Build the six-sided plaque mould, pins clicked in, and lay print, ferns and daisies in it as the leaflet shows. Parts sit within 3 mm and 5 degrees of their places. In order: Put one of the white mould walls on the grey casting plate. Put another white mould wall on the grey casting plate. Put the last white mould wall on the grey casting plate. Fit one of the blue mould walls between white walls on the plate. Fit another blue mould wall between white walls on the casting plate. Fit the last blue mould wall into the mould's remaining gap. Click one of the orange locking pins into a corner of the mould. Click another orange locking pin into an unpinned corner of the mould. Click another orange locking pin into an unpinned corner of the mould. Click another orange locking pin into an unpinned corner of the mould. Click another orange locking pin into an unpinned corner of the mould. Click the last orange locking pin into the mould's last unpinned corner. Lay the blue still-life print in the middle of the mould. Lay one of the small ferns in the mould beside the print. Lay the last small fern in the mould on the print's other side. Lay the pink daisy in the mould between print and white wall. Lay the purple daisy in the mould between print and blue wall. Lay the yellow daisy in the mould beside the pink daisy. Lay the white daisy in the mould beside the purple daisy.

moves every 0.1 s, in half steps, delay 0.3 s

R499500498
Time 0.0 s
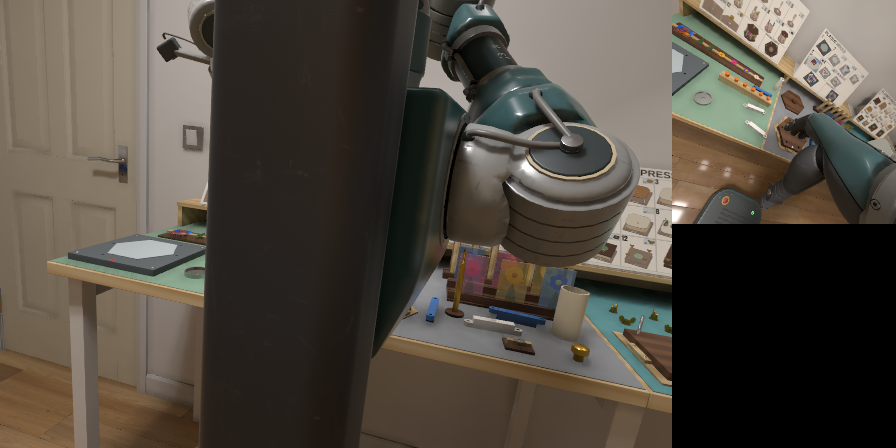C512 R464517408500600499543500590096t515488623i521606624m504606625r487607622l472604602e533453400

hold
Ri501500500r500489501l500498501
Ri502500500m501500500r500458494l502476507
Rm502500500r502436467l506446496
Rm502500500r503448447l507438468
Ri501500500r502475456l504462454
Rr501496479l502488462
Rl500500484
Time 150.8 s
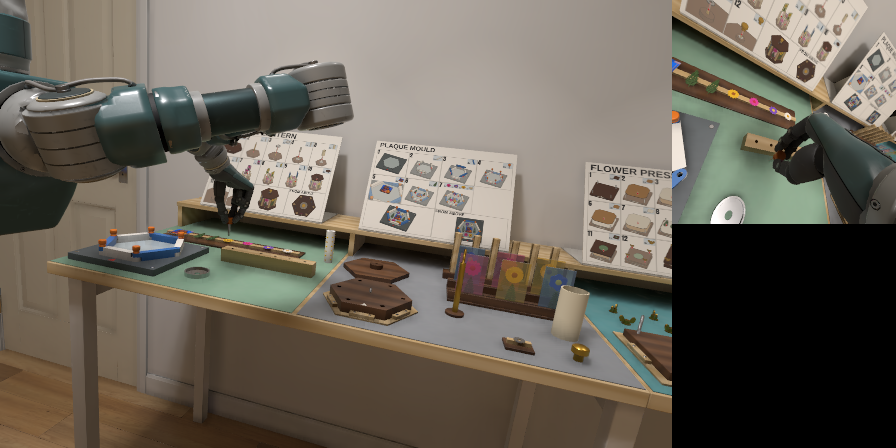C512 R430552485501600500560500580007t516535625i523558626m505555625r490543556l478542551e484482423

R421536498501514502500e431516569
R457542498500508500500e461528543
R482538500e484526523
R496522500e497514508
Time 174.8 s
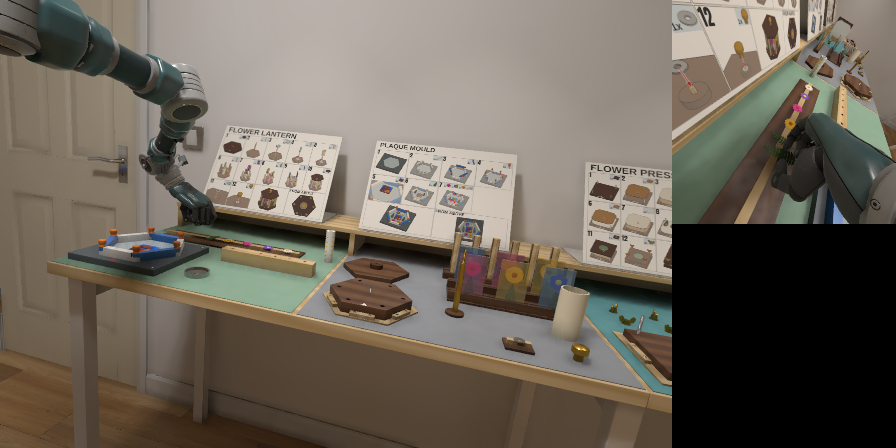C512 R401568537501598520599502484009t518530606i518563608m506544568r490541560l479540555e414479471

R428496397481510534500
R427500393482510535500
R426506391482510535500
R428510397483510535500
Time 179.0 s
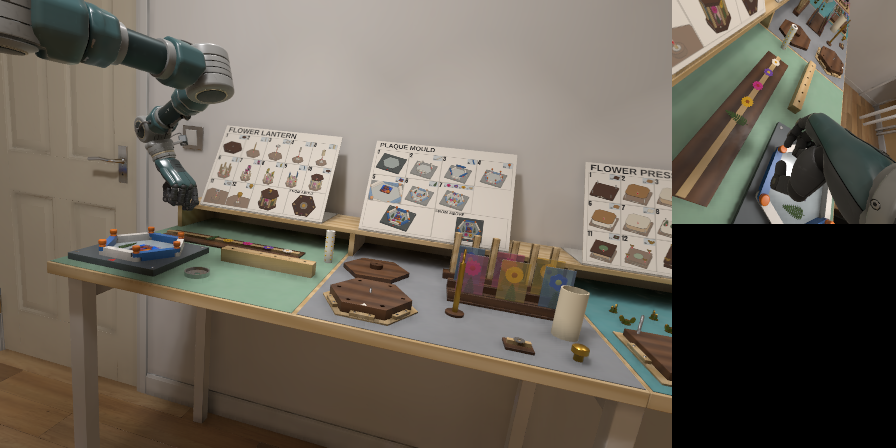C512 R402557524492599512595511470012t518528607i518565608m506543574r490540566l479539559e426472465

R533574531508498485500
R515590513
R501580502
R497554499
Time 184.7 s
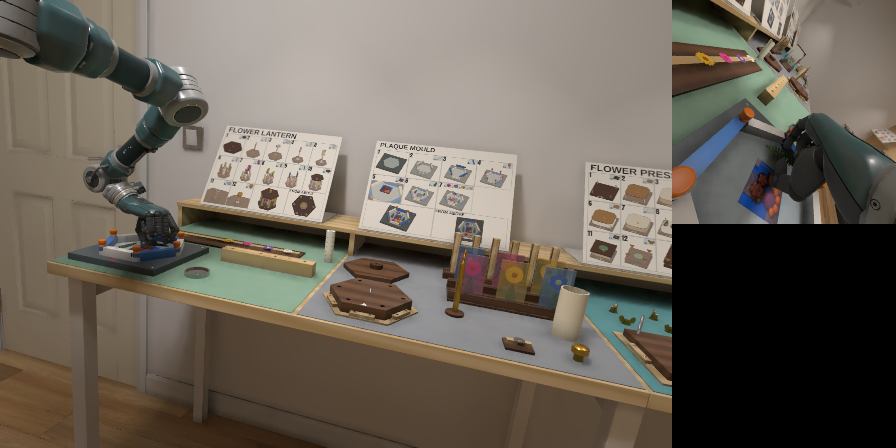C512 R395577489527595482595471487009t518530606i518563608m506544568r490541560l478540554e411485471

hold
Rt499501499i500498499
Rt501500500i500499500
R499496498t500499500i500501500
Rt500498500i500502500
hold
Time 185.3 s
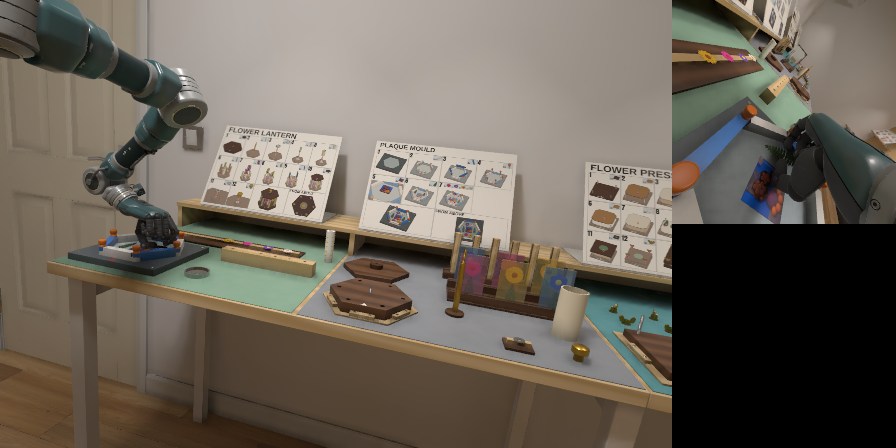C512 R395577489527595482595471487009t518530606i518563608m506544568r490541560l478540554e411485471

Ri500502500m500500503r500500502l500500502
Rm500500504r500499504l501498503
R497498499m500500505r500499505
R496496497r500499503l501499503
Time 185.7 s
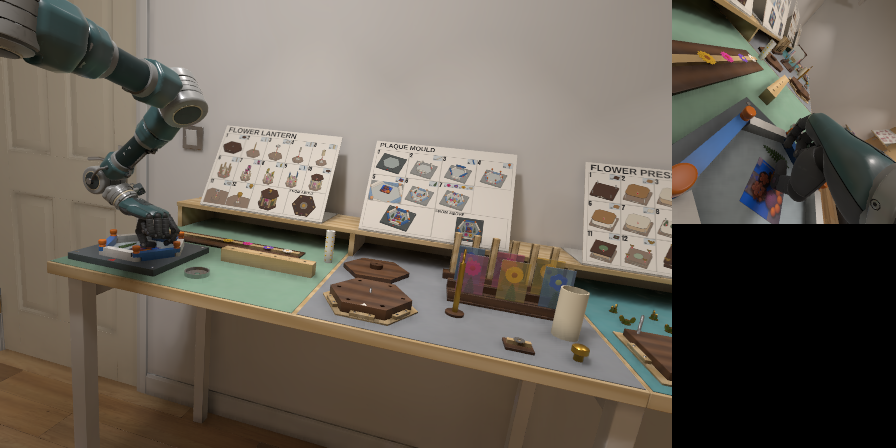C512 R395577489527595482595471487011t518528606i518565608m506543568r490541560l478540554e411485471

R496494497m500500502r500500502
R497490499
R497482499m500500501r500501501l500500501
R499462498
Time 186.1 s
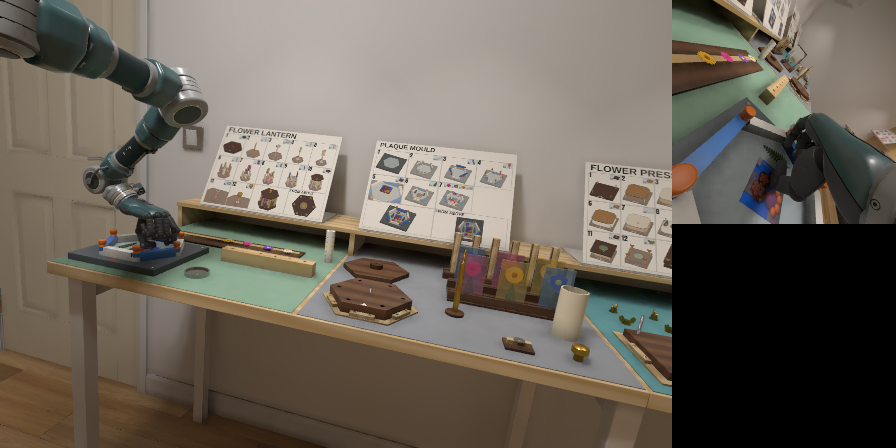C512 R394576488527595482595471487012t518528606i518566608m506543573r490540565l479539558e411485471

R500436500
R511424510503500501500
R526428523506502504500
R550448540512504507500
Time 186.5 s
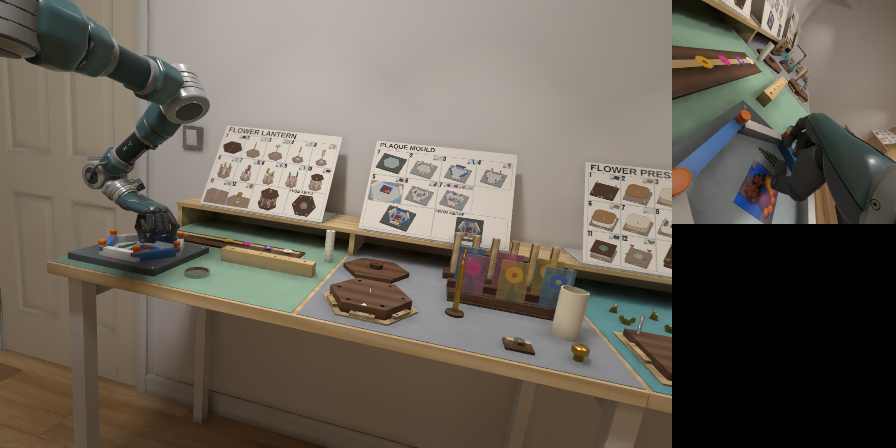C512 R395571489527595482595471487012t518528606i518566608m506543574r490540566l478539559e414479471

R571470559519504511500
R585488570521504512500
R591496574523506511500
R591500574523506511500
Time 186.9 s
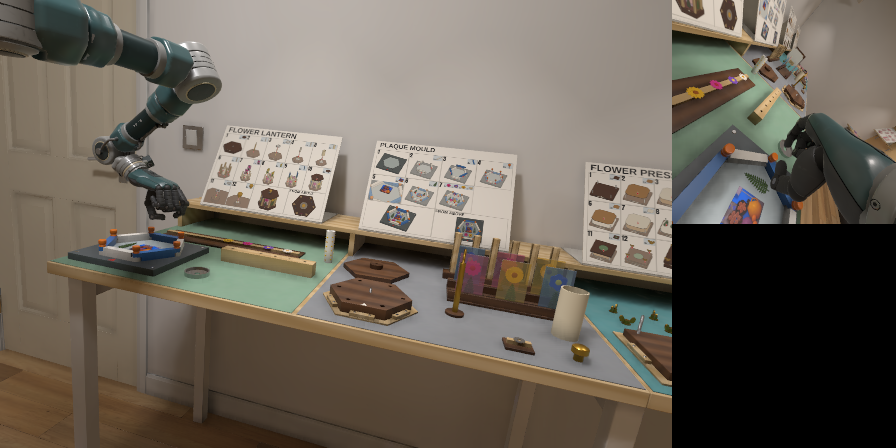C512 R402558495523597488596476484012t518528606i518566608m506543574r490540566l478539559e423469467

R588504573526504512500
R582518569523504511500
R573542560520504508500
R559564549517502507500
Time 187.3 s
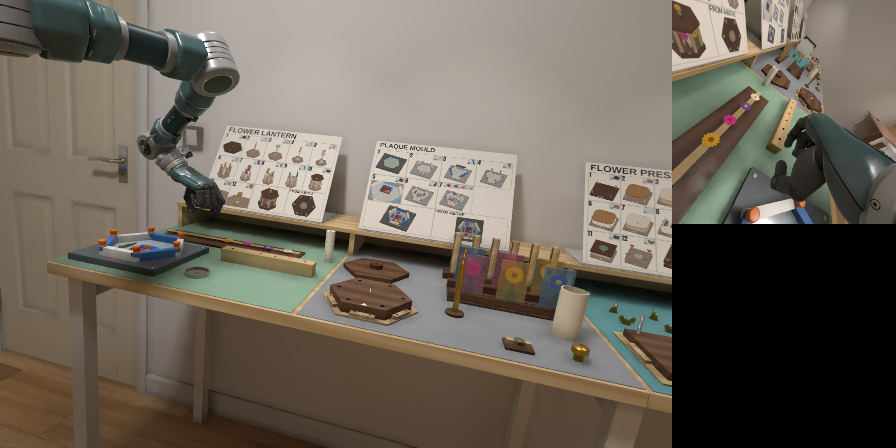C512 R423558514512599505597489476012t518528606i518566608m506543574r490540566l478539559e432468461

R546578540516502506500
R534574528512502503500
R519554517
R508530507504500500500
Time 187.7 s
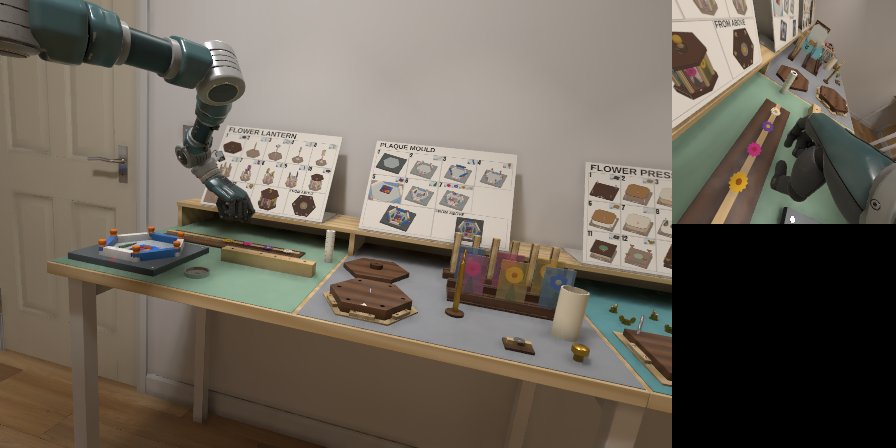C512 R437570526506598517596498473012t518528606i518566608m506543574r490540566l478539559e433477460

hold
hold
hold
R497506504500508500500t499496500i499504500
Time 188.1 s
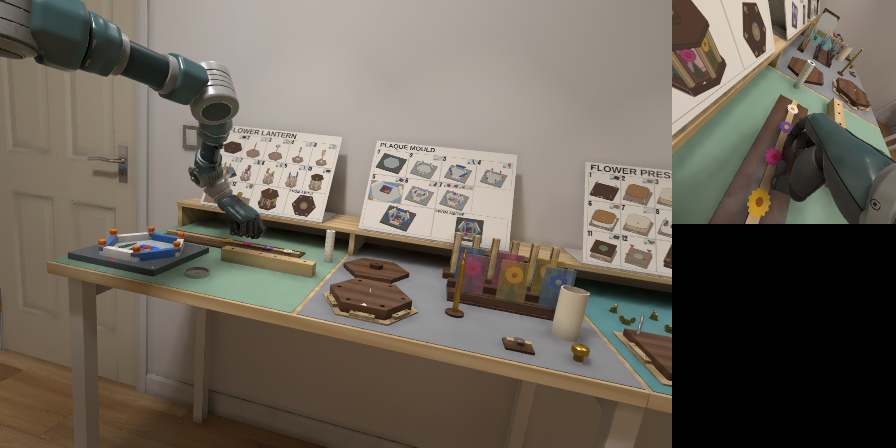C512 R440578528506598520596500473012t518528606i518566608m506543574r490540566l478539559e431482460

R497512508501518502500
R496518511501522502500
R498518510500520500500
R499516503500512500500
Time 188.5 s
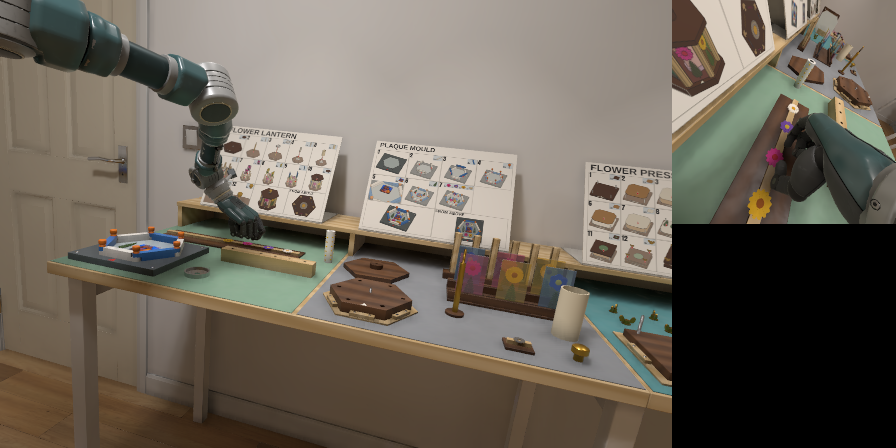C512 R440579529507598520594500467016t517525606i517569608m506543574r490540566l478539559e428484462

R497508499
R498504496
hold
hold
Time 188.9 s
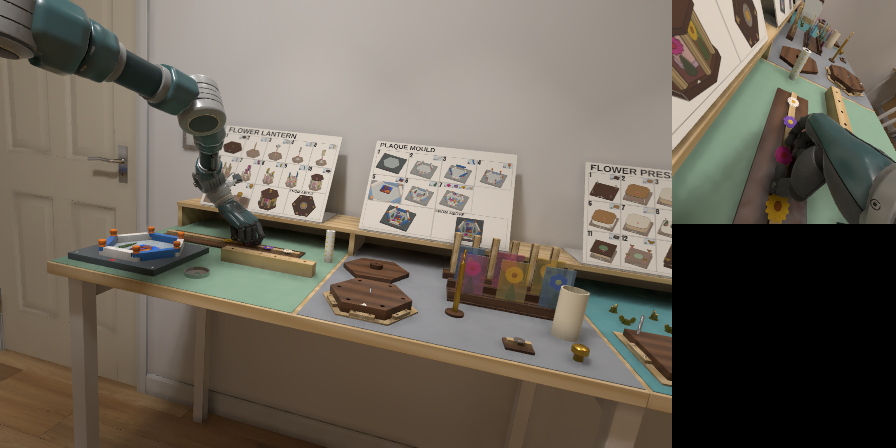C512 R440582531508598519591501458018t517524606i517570607m506543574r490540566l478539559e424489464

Rt501505500i501496500
hold
Ri501495500
hold
Rt500499500i500499500
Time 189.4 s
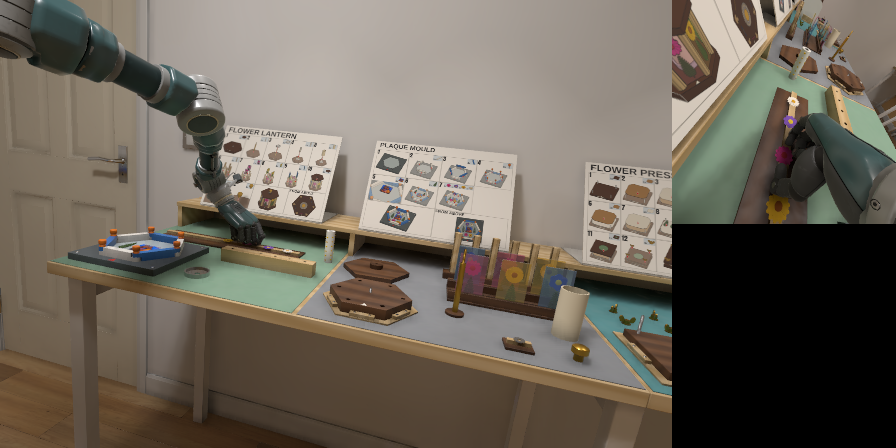C512 R440582531508598520591501458014t517527606i518567607m506543574r490540566l478539559e423489464

Rt500500499i500498499m500500497r500500497l501501498
Rt500502499i500497499
Rm500500497r500500497l501500497
Rm500500497r500500497l500500498
hold
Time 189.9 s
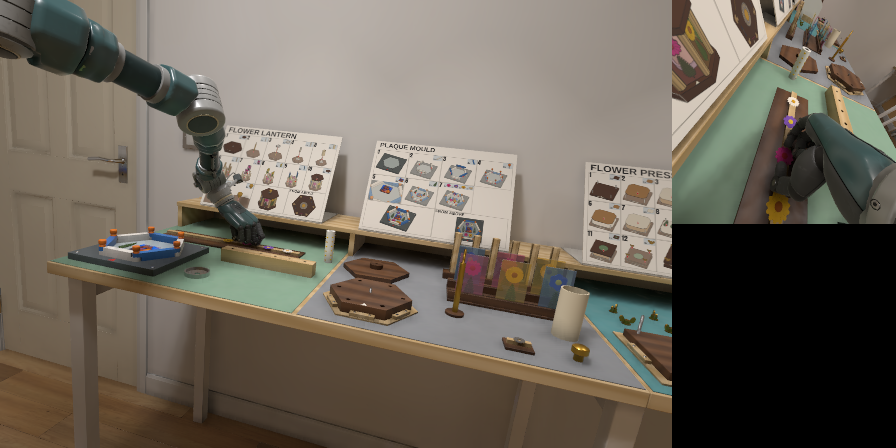C512 R441582531508598520591501458013t517526606i518566607m506543572r490540564l479540558e424489464

hold
R496494497m500500498r500501498l500501498
R496480497
R496450497
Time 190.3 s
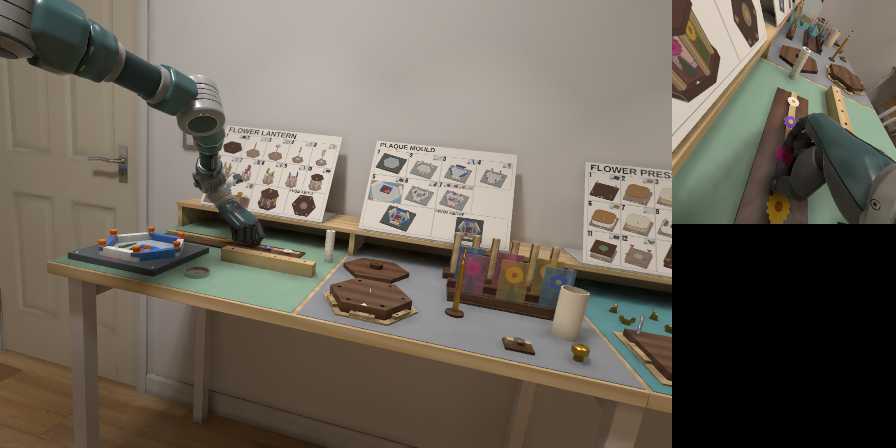C512 R440582531508598520591501458013t517527606i518566607m506543569r490540561l479540556e423489464

R492422493l501500500
R475414481499502503500t499501499
R454428464496502506500r500500501
R428456446494502510500
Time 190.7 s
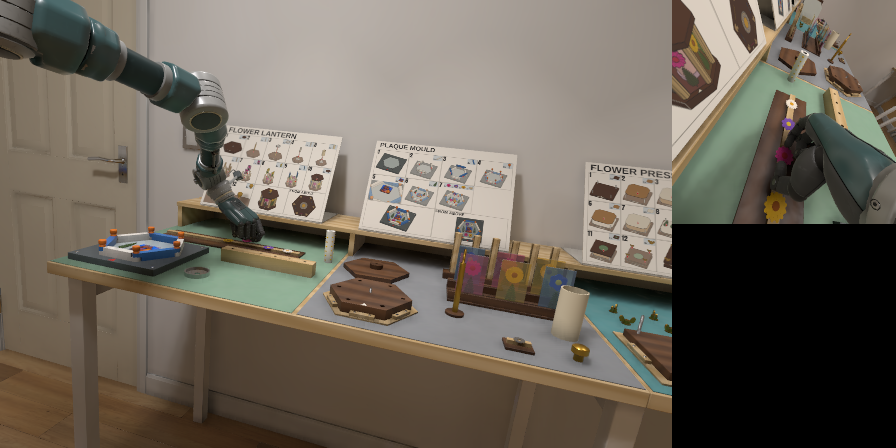C512 R440573531508598520591501458013t518527606i517566608m506544568r490541560l478540554e428482462

R407480431493504512500
R395496424491506513500
R393500420491506513500e500492500
R390502419490504516500r500500499e498500501
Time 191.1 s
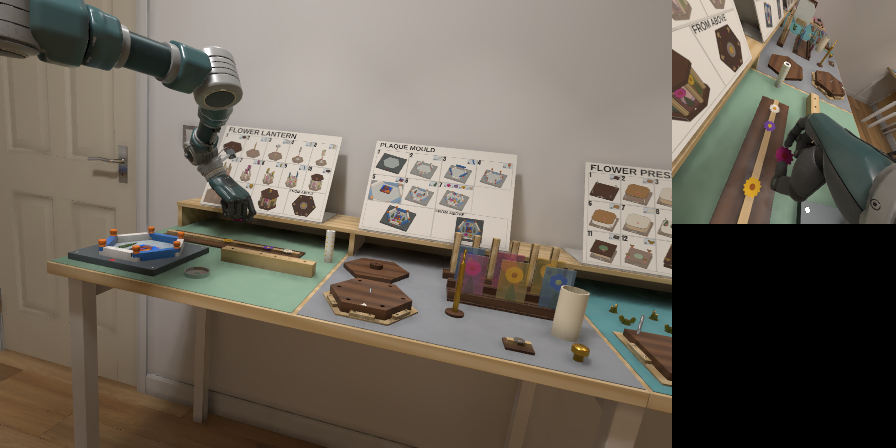C512 R429563522503598517590504457013t517527606i517566608m506544568r490541560l479540554e434473459

R390502419490504516500e498504501
R391504417492506515500
R392502419492506515500
R393506420493504517500
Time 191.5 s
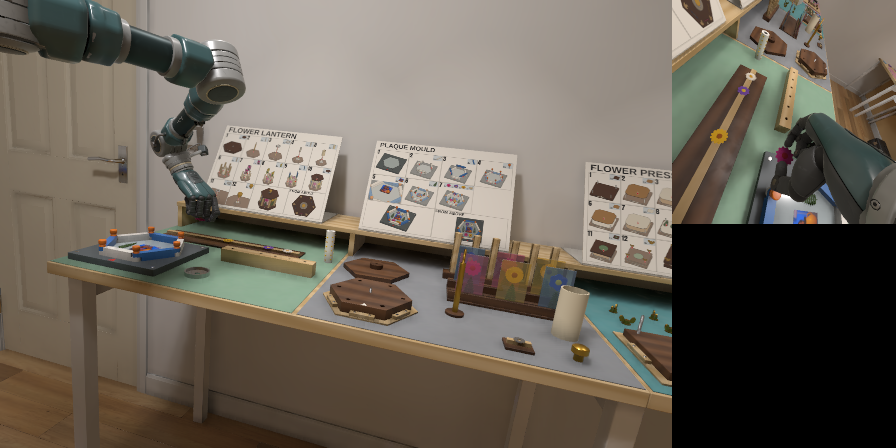C512 R404562504493599510587511453013t517527606i517566608m506544568r490541560l479540554e434473459

R400514426492504515500
R420532441494504512500
R445550460495502509500
R472552478
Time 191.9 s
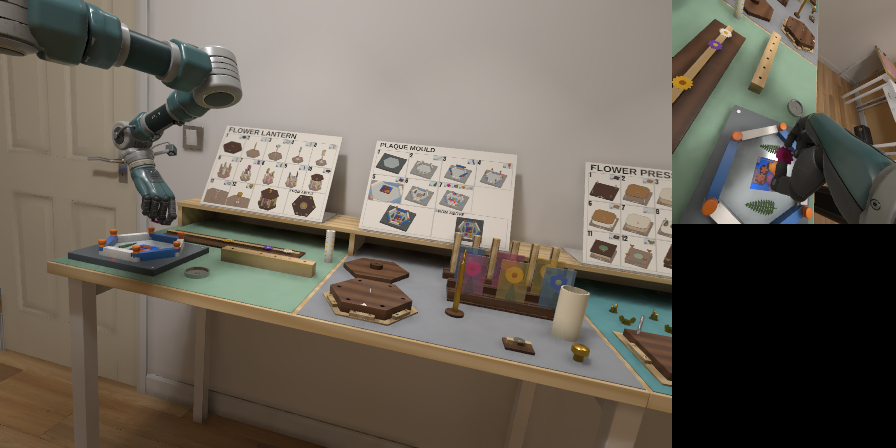C512 R383563487483598506584518449013t517527606i517566608m506544568r490541560l479540554e431477461

R489540492
R497522499
hold
hold
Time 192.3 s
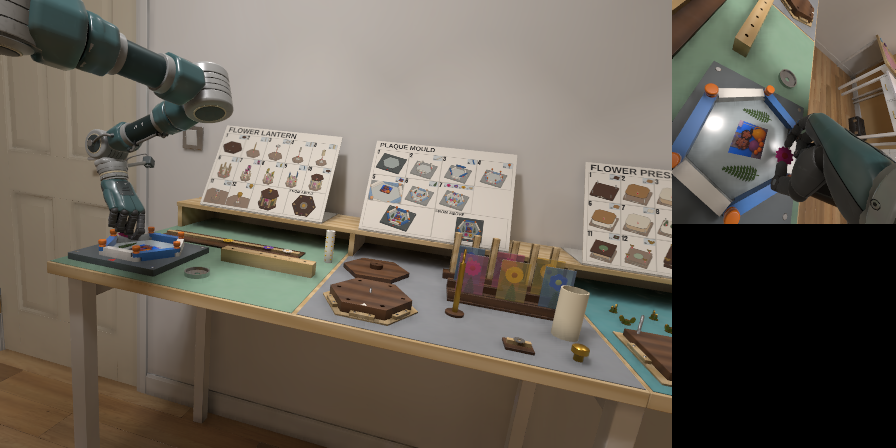C512 R375572482479598504583520448013t517527606i517566608m506544568r490541560l479540554e428484462

hold
R496504497500502500500
R496512495
R496518495498502501500
R496520497
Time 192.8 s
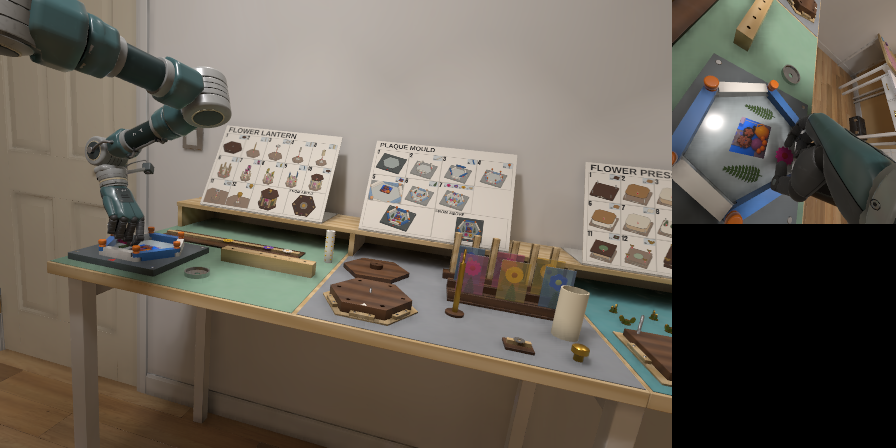C512 R375574482479598504583520447013t517527606i517566608m506544568r490541560l479540554e428485462

R497518499
R497514499
hold
hold
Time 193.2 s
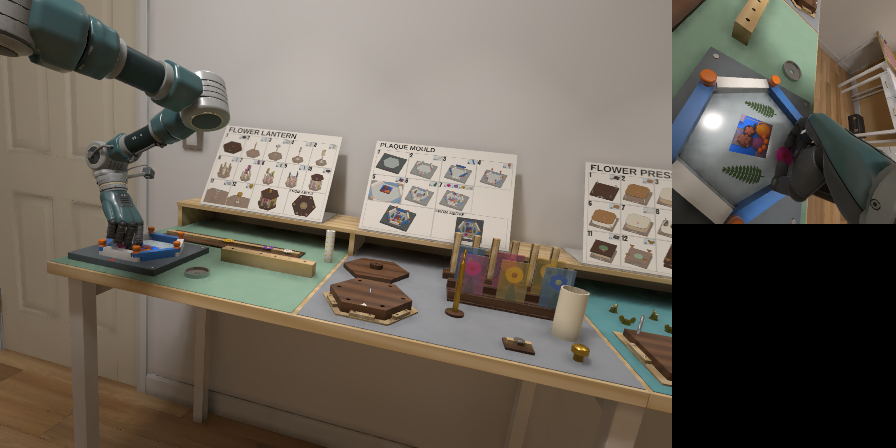C512 R375578481478598504582520446013t517527606i517566608m506544568r490541560l479540554e427487462

hold
R497500499
hold
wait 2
Ri500498499
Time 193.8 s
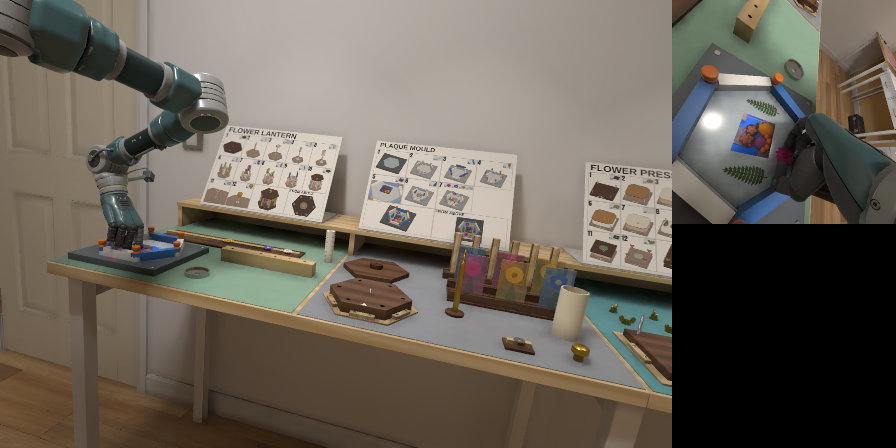C512 R375579482479598504582520446013t517527606i517566608m506543567r490541560l479540554e426488462

R498502496t500501500i500499500
Rt500499500i500501500
Rt500498500i500502500
Rt500497501i500503500
Rt500498500
hold
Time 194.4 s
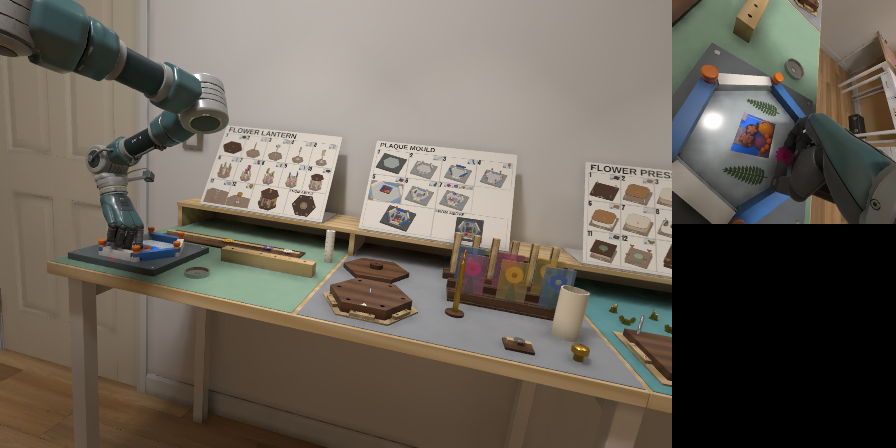C512 R375579482479598504582520447014t517526606i517567608m506543567r490541560l479540554e426488462

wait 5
R496496497
R496484497
R499462498
R503434501m500500503r500500502l500500502
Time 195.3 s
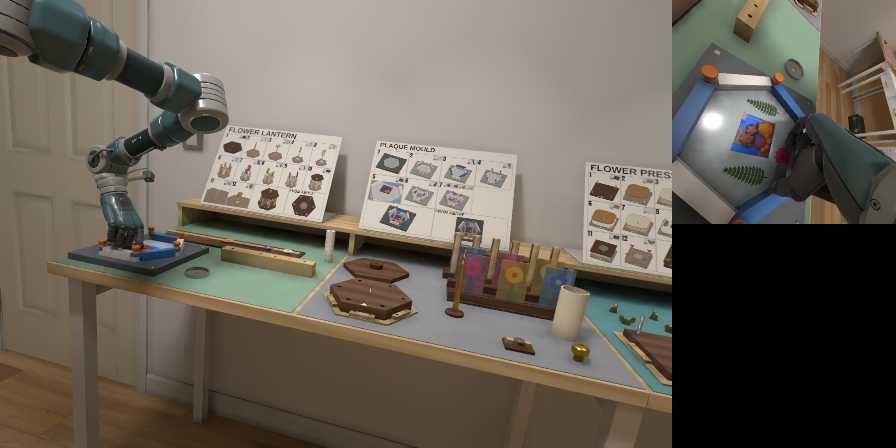C512 R375579481479598503582520447017t517524606i517569608m506543567r490541560l479540554e426488462

R515420508502498499500m500500505r500500503
R538428519502496495500t500499500m500500505r500500503
R565448533503494492500m500500504l500500502
R590474548506492488500r500500502
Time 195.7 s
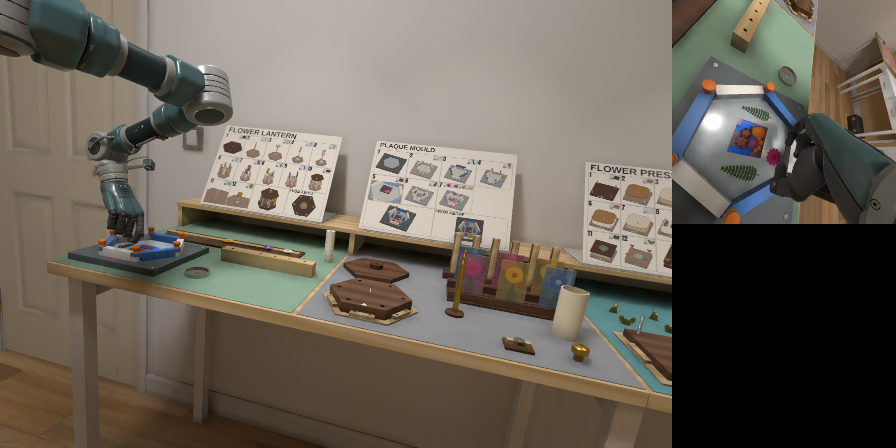C512 R378565483479598504583520448017t517524606i517569608m506543571r490541562l479540556e430481461

R609492556506490486500l500500502
R614498558506490486500r500500502
R614498556506490486500
R612498557508488485500r500499501l500499501
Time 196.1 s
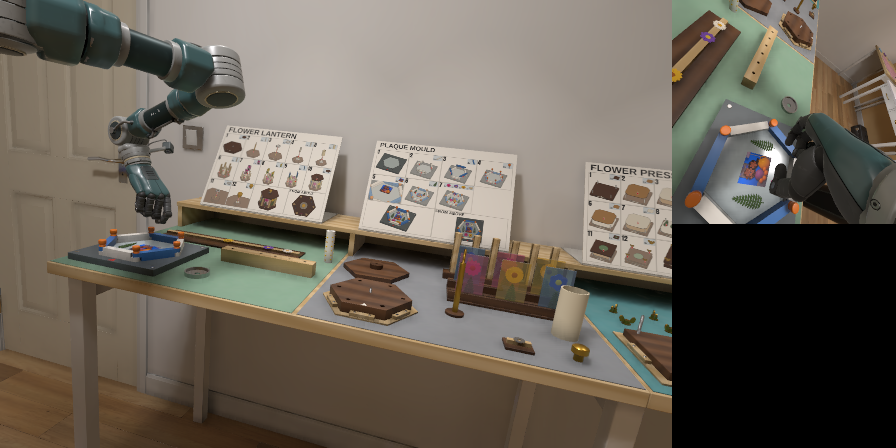C512 R395560492486599506587516452018t517523606i517569608m506543574r490541564l478540558e437473456

R612500557509488487500r500499501
R614498558509488487500e515488484
R614498558509488487500
R613498559509490487500
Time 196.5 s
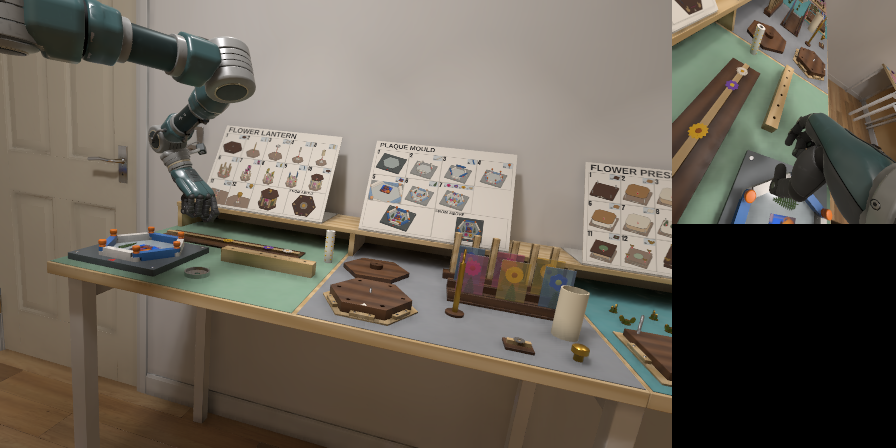C512 R419560504494599510591510460018t517523606i517569608m506543574r490540566l478539559e442471452

R608506555509490487500
R599516550510490489500
R579536540508492489500
R548564526505494493500
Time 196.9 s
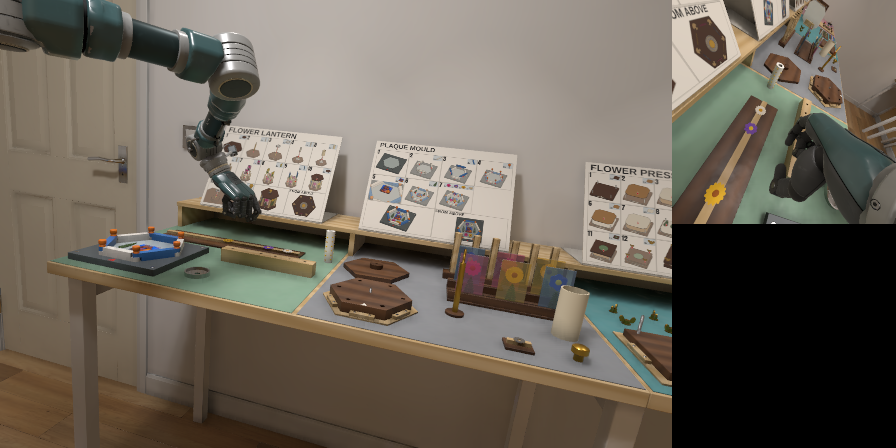C512 R447561518502599516595503469018t517523606i517569608m506543574r490540566l478539559e443470450

R522576514
R504566505504498498500
R496544500
R494520496
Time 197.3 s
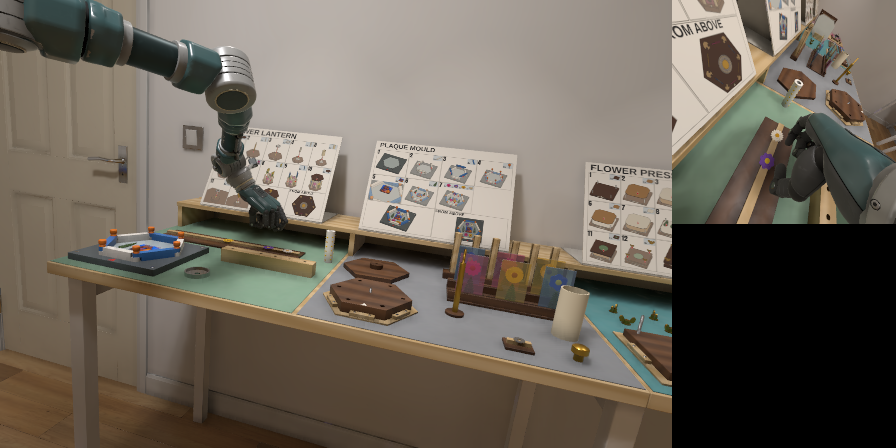C512 R457574524505598519596501472018t517523606i517569608m506543574r490540566l478539559e440479452

R496504497
hold
hold
R497504504500504500500
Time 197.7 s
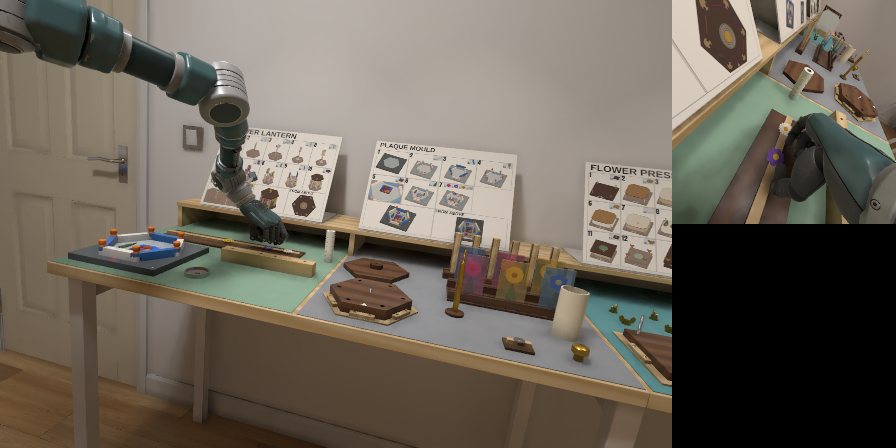C512 R456578523505598520596501473018t517523606i517569608m506543574r490540566l478539559e438482453

R497510508500506500500
R498516510499508498500
R499518507
R497514504502504499500
R497508499
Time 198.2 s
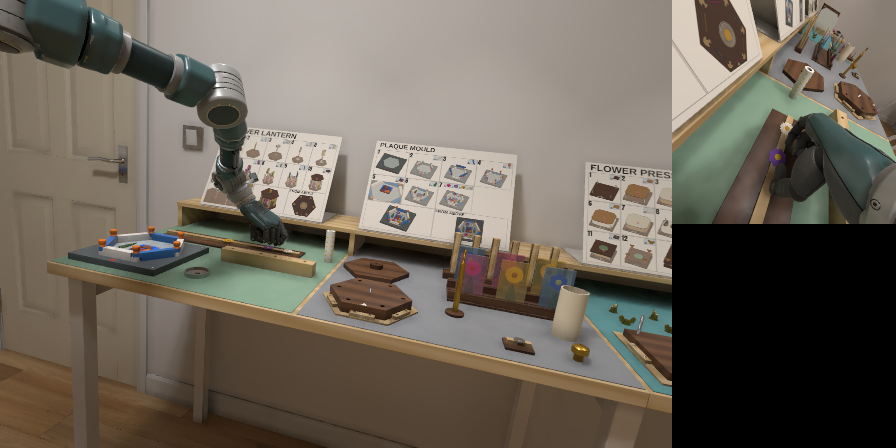C512 R456580525506598520595501470018t517523606i517569608m506543574r490540566l478539559e435485455

R497504499500500500500
Rt500500501i499501500
hold
hold
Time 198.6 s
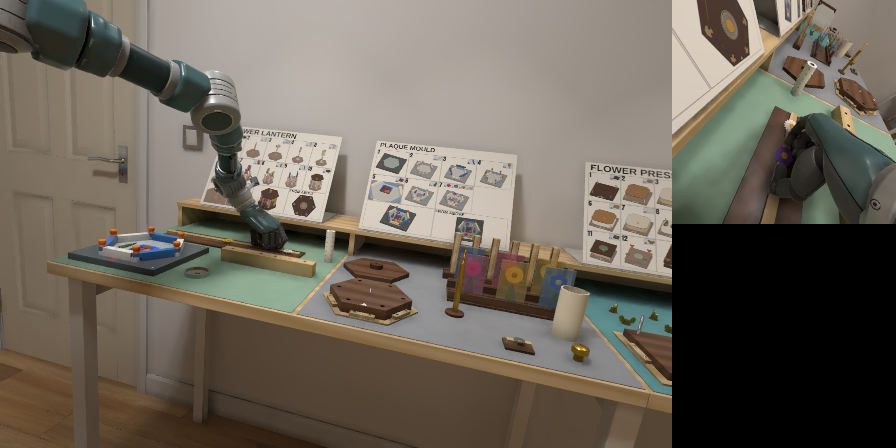C512 R457582526507598520595500467018t517524606i517569607m506543574r490540566l478539559e433487456

Rt501504501i501496501
hold
R498502496i501495500
Rt500503500i500497500
Rt500499500i500499500
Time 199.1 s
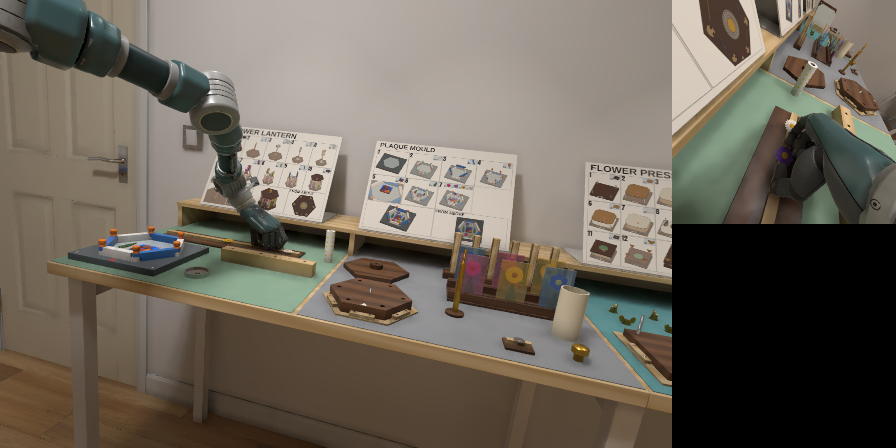C512 R457582526506598520595500468016t517525606i517568608m506543574r490540566l478539559e433487456

Rt500501499i500497499m500500499r500500499l501500499
Rm500500497r500500497l501500497
Ri500497499
Rt500502500m500500497r500500497
Rm500500497r500500497l500501498
